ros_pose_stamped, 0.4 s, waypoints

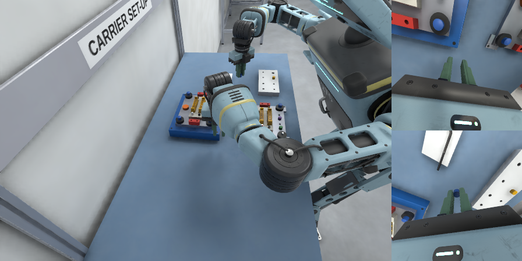R 384 -326 86, 0 -1 -100, -87 -49 0, 15. L 515 47 77, -1 0 -100, -98 21 1, 21. Base. Camera 553 613 670, 6 -70 -71, -100 0 -9
right_pose: {position: {x: 0.3845, y: -0.3257, z: 0.0858}, orientation: {x: 0.863, y: -0.506, z: 0.004, w: 0.002}}
right_gripper: {position: 0.0148}
left_pose: {position: {x: 0.5152, y: 0.0467, z: 0.0768}, orientation: {x: 0.630, y: -0.777, z: -0.001, w: 0.002}}
left_gripper: {position: 0.0208}
base: {forward: 0.0000, left: 0.0000, turn_left: 0.000}

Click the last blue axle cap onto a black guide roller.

right_pose: {position: {x: 0.3716, y: -0.2329, z: 0.0886}, orientation: {x: 0.863, y: -0.506, z: 0.003, w: 0.002}}
right_gripper: {position: 0.0000}
left_pose: {position: {x: 0.5394, y: 0.0581, z: 0.0759}, orientation: {x: 0.631, y: -0.776, z: -0.001, w: -0.004}}
base: {forward: 0.0000, left: 0.0001, turn_left: 0.000}
